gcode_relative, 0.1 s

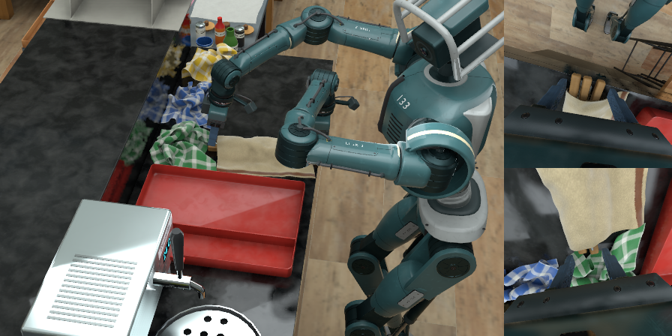R 603 -41 46, 18 1 -98, -5 100 0, 51. L 315 -51 39, 0 1 -100, -5 100 1, 76. Base. Camera 285 1518 1359, 10 -74 -67, -99 -14 1

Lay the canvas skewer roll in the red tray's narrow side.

T1 G91 G1 X0.8 Y-0.1 Z-6.6
T2 G91 G1 X-0.2 Y0.0 Z-5.7
